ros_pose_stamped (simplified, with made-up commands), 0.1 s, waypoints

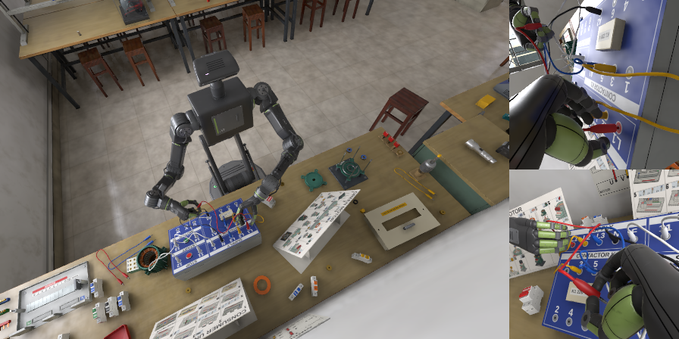R 391 -309 972, 1 87 -50, 100 1 5, 0, tips 18 36 106, 19 56 107, 7 45 62, -10 43 56, -22 42 51. L 563 -142 957, 71 -44 -56, 59 80 12, 24, tips 15 -27 125, 20 -67 126, 4 -67 125, -13 -67 122, -28 -69 109. Base. Camera 901 -230 2018, -47 20 -86, 46 89 -4
right_pose: {position: {x: 0.3908, y: -0.3091, z: 0.9723}, orientation: {x: -0.600, y: -0.625, z: -0.366, w: 0.340}}
right_gripper: {position: 0.0000}
right_thumb: {thumb_x: 0.0181, thumb_y: 0.0359, thumb_z: 0.1062}
right_index: {index_x: 0.0187, index_y: 0.0563, index_z: 0.1072}
right_middle: {middle_x: 0.0067, middle_y: 0.0450, middle_z: 0.0625}
right_ring: {ring_x: -0.0102, ring_y: 0.0428, ring_z: 0.0557}
right_little: {little_x: -0.0218, little_y: 0.0418, little_z: 0.0511}
left_pose: {position: {x: 0.5628, y: -0.1424, z: 0.9570}, orientation: {x: 0.301, y: 0.829, z: -0.096, w: 0.462}}
left_gripper: {position: 0.0245}
left_thumb: {thumb_x: 0.0149, thumb_y: -0.0271, thumb_z: 0.1246}
left_index: {index_x: 0.0205, index_y: -0.0667, index_z: 0.1258}
left_middle: {middle_x: 0.0041, middle_y: -0.0665, middle_z: 0.1252}
left_ring: {ring_x: -0.0127, ring_y: -0.0671, ring_z: 0.1219}
left_little: {little_x: -0.0277, little_y: -0.0691, little_z: 0.1095}
base: {forward: 0.0000, left: 0.0000, turn_left: 0.000}

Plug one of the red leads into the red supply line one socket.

right_pose: {position: {x: 0.3902, y: -0.3092, z: 0.9721}, orientation: {x: -0.604, y: -0.622, z: -0.367, w: 0.339}}
right_thumb: {thumb_x: 0.0204, thumb_y: 0.0465, thumb_z: 0.1014}
right_index: {index_x: 0.0206, index_y: 0.0468, index_z: 0.1019}
right_middle: {middle_x: 0.0066, middle_y: 0.0450, middle_z: 0.0629}
right_ring: {ring_x: -0.0103, ring_y: 0.0430, ring_z: 0.0553}
right_little: {little_x: -0.0213, little_y: 0.0411, little_z: 0.0514}
left_pose: {position: {x: 0.5655, y: -0.1415, z: 0.9570}, orientation: {x: 0.301, y: 0.830, z: -0.098, w: 0.459}}
left_gripper: {position: 0.0248}
left_thumb: {thumb_x: 0.0148, thumb_y: -0.0266, thumb_z: 0.1246}
left_index: {index_x: 0.0207, index_y: -0.0668, index_z: 0.1260}
left_middle: {middle_x: 0.0041, middle_y: -0.0667, middle_z: 0.1252}
left_little: {little_x: -0.0278, little_y: -0.0684, little_z: 0.1094}
base: {forward: 0.0000, left: -0.0003, turn_left: 0.000}
